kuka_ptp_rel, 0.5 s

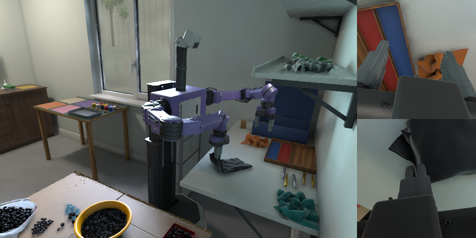R joints 96 32 82 122 -57 -101 -33, 362 -46 82, 0 0 -100, 44 90 0, 3. L joints 90 59 105 108 -36 -133 0, 476 254 196, 0 0 -100, -99 13 0, 75. Torso joints 691. Base. Camera 887 -968 651, -62 71 -33, 75 67 2

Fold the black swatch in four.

R: PTP_REL {A1 1.72, A2 -15.93, A3 -0.42, A4 -18.64, A5 8.56, A6 -5.33, A7 -0.54}
R: GRIP(5.9)
L: PTP_REL {A1 1.81, A2 4.37, A3 -0.32, A4 -0.11, A5 2.28, A6 -1.79, A7 -0.36}
